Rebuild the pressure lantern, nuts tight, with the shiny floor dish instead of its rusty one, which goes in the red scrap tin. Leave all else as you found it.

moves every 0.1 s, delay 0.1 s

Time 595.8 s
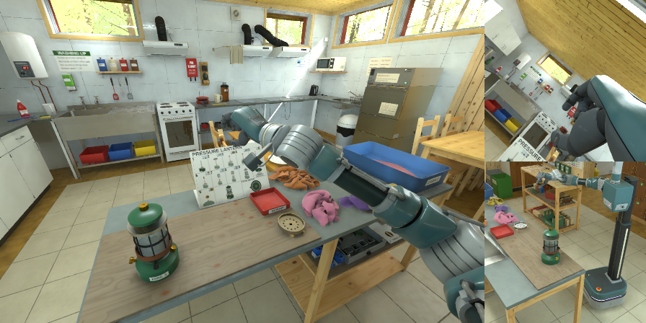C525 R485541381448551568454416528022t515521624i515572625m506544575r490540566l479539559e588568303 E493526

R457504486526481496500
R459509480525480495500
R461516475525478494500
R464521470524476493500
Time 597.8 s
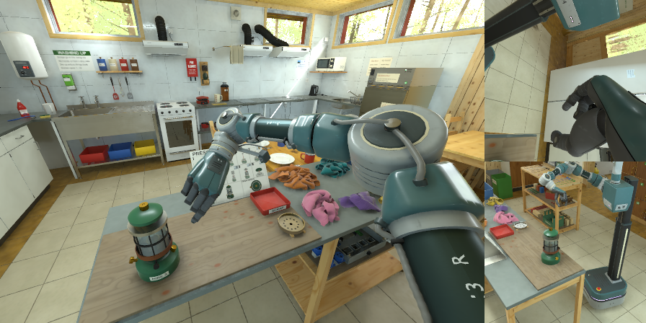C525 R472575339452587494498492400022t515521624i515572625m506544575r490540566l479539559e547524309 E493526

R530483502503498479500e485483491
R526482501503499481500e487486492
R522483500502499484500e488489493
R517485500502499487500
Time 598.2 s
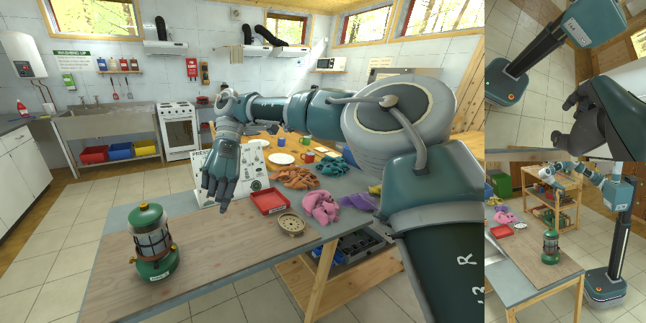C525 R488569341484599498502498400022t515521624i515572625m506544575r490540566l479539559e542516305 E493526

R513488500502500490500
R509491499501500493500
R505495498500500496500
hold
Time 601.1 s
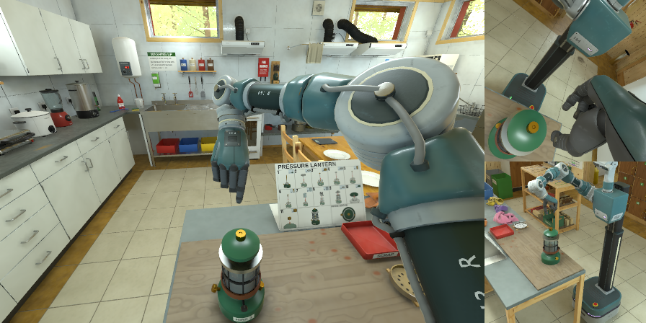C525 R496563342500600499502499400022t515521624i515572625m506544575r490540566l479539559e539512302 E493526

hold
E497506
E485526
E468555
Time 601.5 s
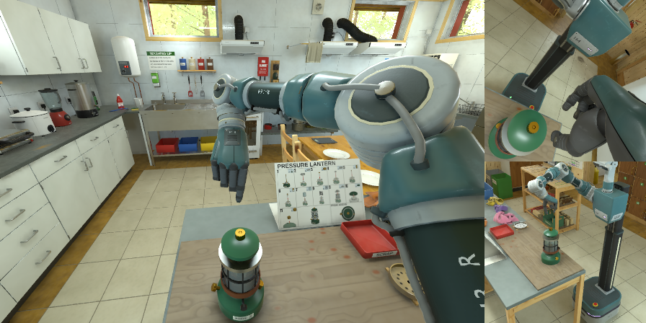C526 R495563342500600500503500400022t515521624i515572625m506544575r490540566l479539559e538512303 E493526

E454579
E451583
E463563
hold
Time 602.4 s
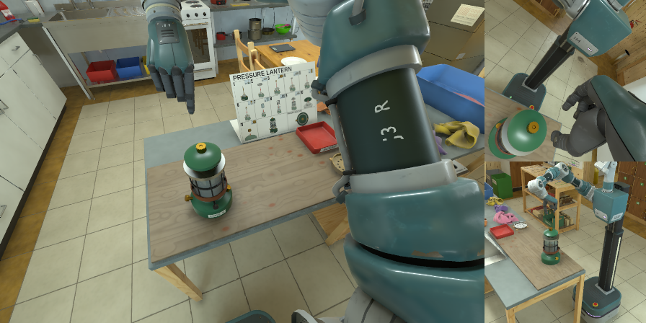C548 R470555342500600500525500403022t515521624i515572625m506544575r490540566l479539559e521504313 E480548

R499506498499511498500e506509507
R499513498497524496500e515516514
R500522499496539493500e528523520
R500528499495550491500e539524519
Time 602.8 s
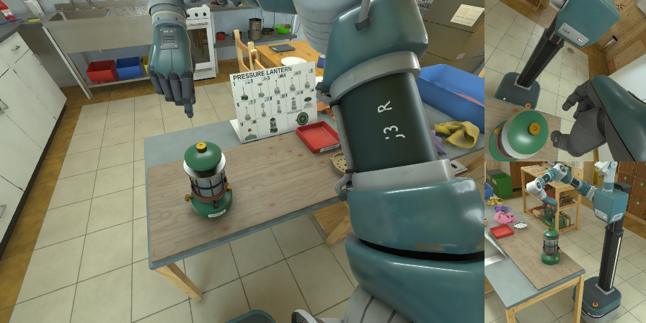C548 R470558342504600497503497400022t515521624i515572625m506544575r490540566l479539559e524507316 E480548

R500531498494557490500e547523515
R500531498493559490500e551520509
R500530498494558491500e550514503
R500528498495553491500e546511499
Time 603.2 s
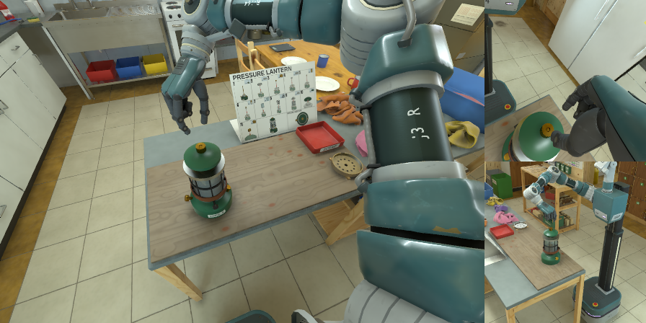C548 R470569341511598484438494422022t515521624i515572625m506544575r490540566l479539559e541515321 E480548

R499522497496541494500e534506496
R499515498497528496500e523504496
R499507499499515498500e512503498
hold
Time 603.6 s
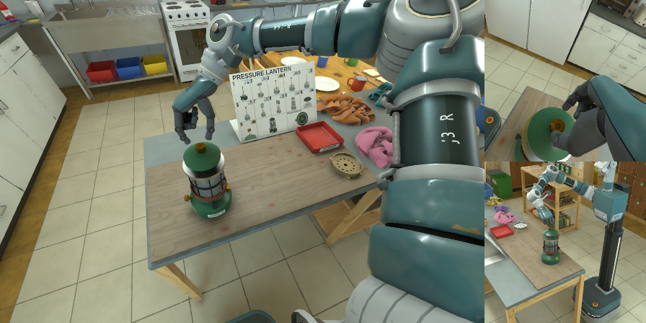C548 R470579340508595471404500474022t515521624i515572625m506544575r490540566l479539559e555518320 E480548

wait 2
R500500498
hold
R499504498
R499511499
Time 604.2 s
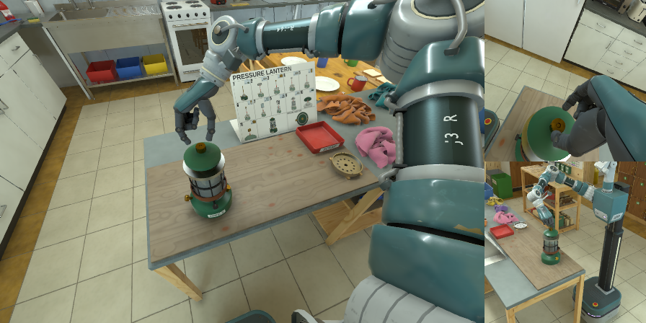C548 R470579341507596472403500475022t515521624i515572625m506544575r490540566l479539559e557518320 E480548

R499517499t500505501i500494500
R499517500t500510500i501489500
R499512499t500511500i501488500
R500506499t500504499i500496499m500500499
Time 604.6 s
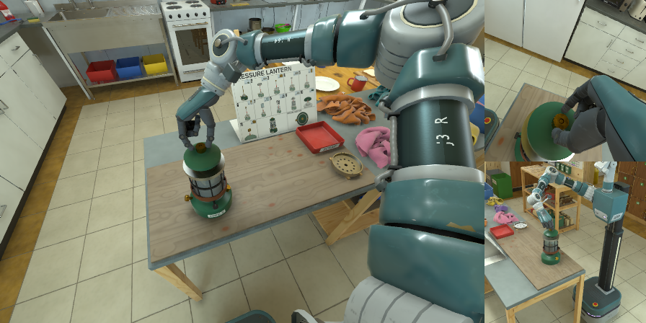C548 R470586341507596471403500475013t515527625i515565626m506544575r490540566l479539559e556521321 E480548

Rt501513496i502489496m500500497r500500498l500501499
Rt502525491i504477490r500500497l500500497
Rt503531487i505471486m500500497
Rm500500497r500500497l501501497
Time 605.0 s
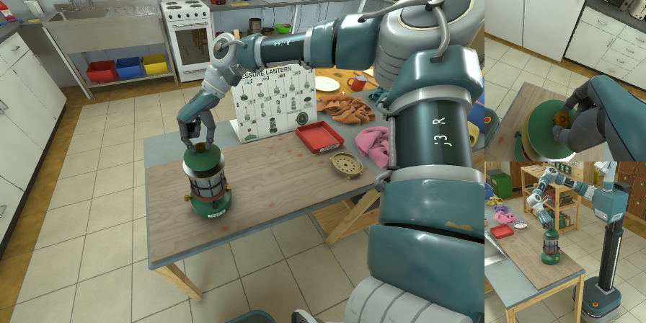C548 R470587341507596471403500475009t516530624i517563625m506544572r490540564l479539557e556521322 E480548

Rt502531487i504471486m500500497r500500497
R498500499501495500500m500500497l501501498
R497501499501486500500m500500497r500500497l500500498
R497502499500478500500m500500497l500500498
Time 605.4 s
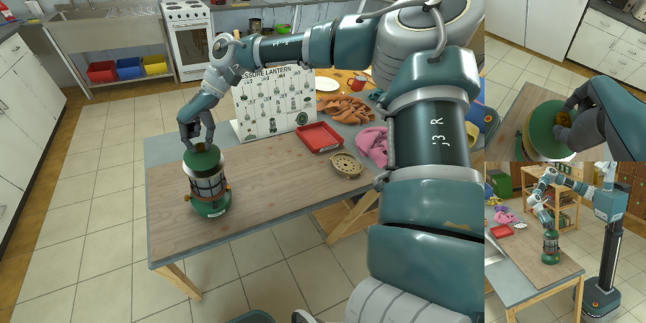C548 R470587341509596472404500471008t516530624i516562624m506544568r490540561l479540555e555522322 E480548

R497503499500475500500
R497503498500475500500m500500497r500501498l500501498
R498503498500475499500
R498503498500475499500
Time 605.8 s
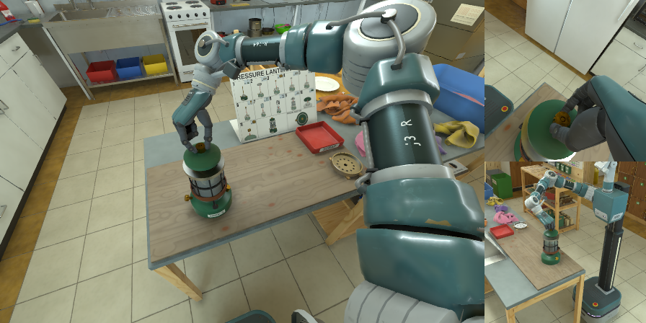C548 R470587341517596477419500441007t522530624i516561624m506544565r490541558l478541552e547525326 E480548

R498503498500475499500t494531487i505473488m500501498r500501499l500501499
R499503498500474499500
R499503498500474499500t490530487r500501499
R499503498501479499500
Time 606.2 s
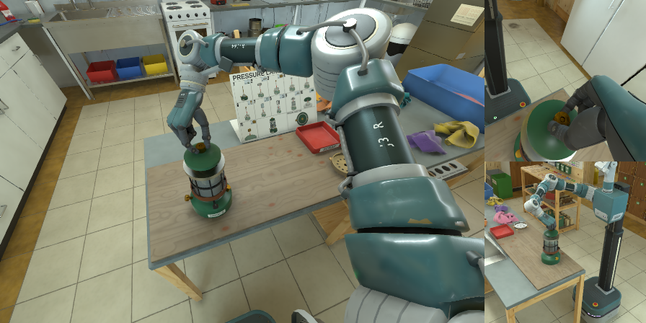C548 R470587341524596483444499417007t526531624i516560624m507545563r490542557l478542551e536528328 E480548

Rt488530487r499501499
R500503498500496499500
hold
Rt487530486i505472487
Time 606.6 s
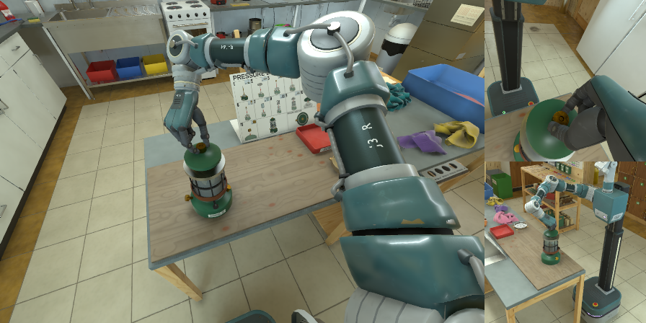C548 R470587341526596487456499410007t525531624i516561624m507545563r490543556l478542551e532529327 E480548

R500503498501494499500
R500504497501484499500t486530486
R500504497501477499500
R500504497500474499500e476502498
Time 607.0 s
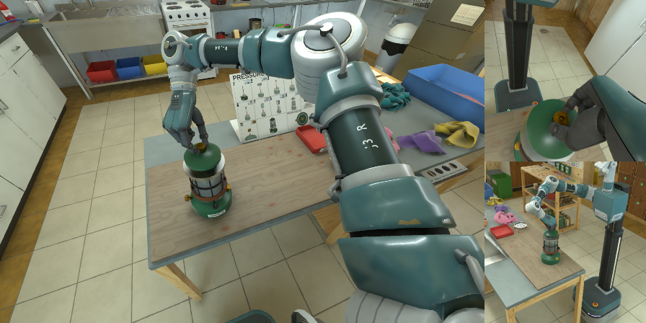C548 R470587341527596491468500405007t523530624i516561624m507545563r490543556l478542551e529529327 E480548

R500504498500479499500
R498504498
Rt500530488
R497504498500499500500t504529489i503472487
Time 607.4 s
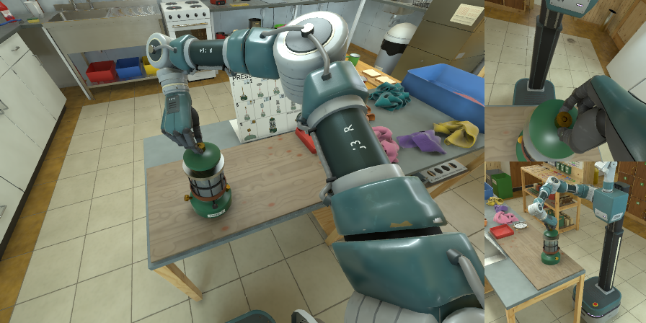C548 R470587341529596497489500401006t508532623i518561624m507545563r490543556l478542551e523529327 E480548

Rt506528489
R496503498500493500500t506524491i502476490
R497500497500481501500t506522493i501479492
R497499496500466502500t506519494i501481493
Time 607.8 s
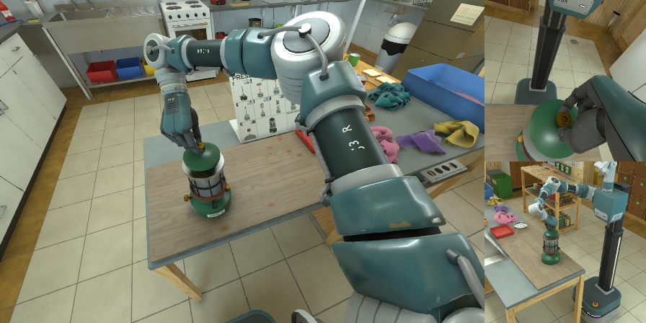C548 R470587341529596499496500400007t508531623i519561625m507545563r490543556l478542551e522529326 E480548

R498499495499451504500t506518495i501483494
R498499495498442504500t504518495e485489493
R499499496498438503500t502517494i502484494e491482491
R500499496497438502500t500517495i501485495e497473488
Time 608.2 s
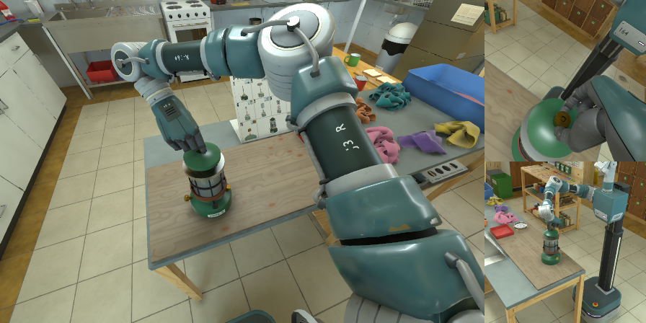C548 R470587340519597514560500420008t513530624i517562625m507545563r490543556l478542551e517527324 E480548

R501499496496438502500t501516495e505474490
R501499497495438501500e514480494
R500499498495438500500i502485495
R500498498496438499500t501516495e525478492
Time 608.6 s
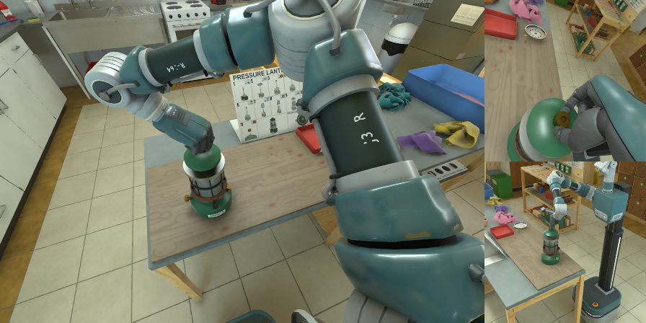C548 R471587340501599517600500494009t514530624i516562625m507545563r490543556l478542551e519517321 E480548

R500498498496437498500t501515495e530478491
R500498498496437497500
R499499498496438496500
R499499498498438496500
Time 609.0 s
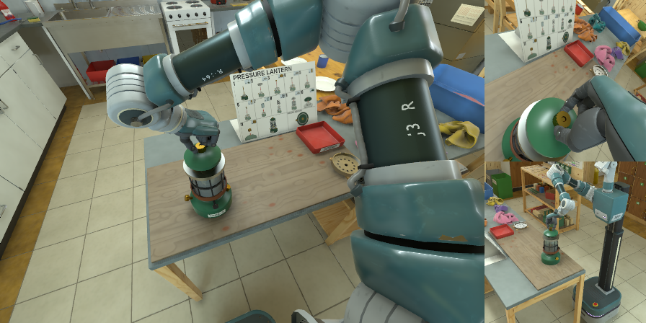C548 R471587341492599507569500573008t514530624i516563625m507545563r490543556l478542551e532510318 E480548

R499499498499438496500
R499499498500438495500
R499499498500438495500
R499499498501444496500t501508498i501492498
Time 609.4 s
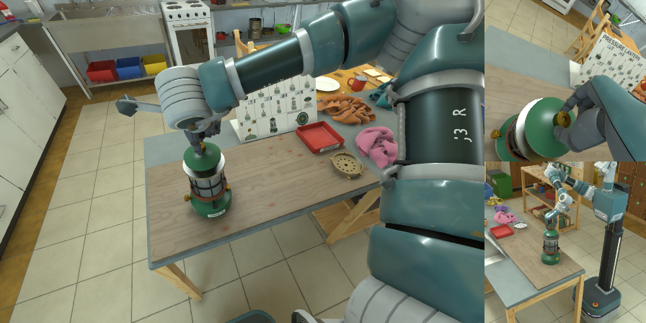C548 R470587341496600500489500599008t514530624i516563625m507545563r490543556l478542551e553513319 E480548

R499499498502456497500t501500500i500499500e534516496
R499499498502471498500t500499500i500501500
Rt499498500i500501500
R499499498500496500500t499498500i501501500
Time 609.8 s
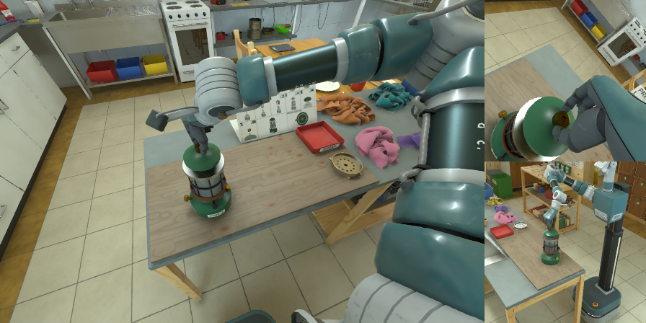C548 R470587341500600500441500581011t515529624i516565626m507545563r490543556l478542551e566520318 E480548

Rt499497500i500502500
Rt499496500i500503500
hold
Rt500498500i500502500
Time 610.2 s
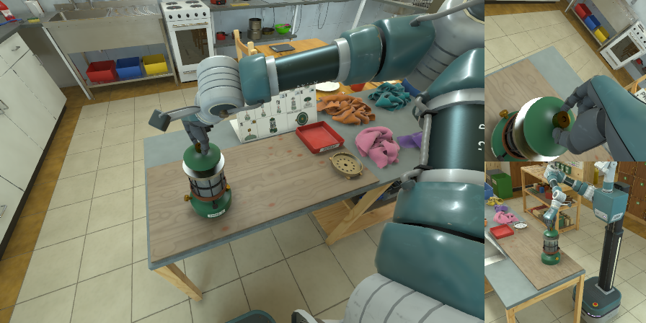C548 R470586341500600500438500578016t514525624i516568626m507545563r490543556l478542551e567520318 E480548

Rt500494501i501508501m500498506
Rt500483502i503521502m499499528r500499502l500500501
Rt501471501i504528501m498523554l500500502
Rt501470498i506526498m500559554r500499505l500499504
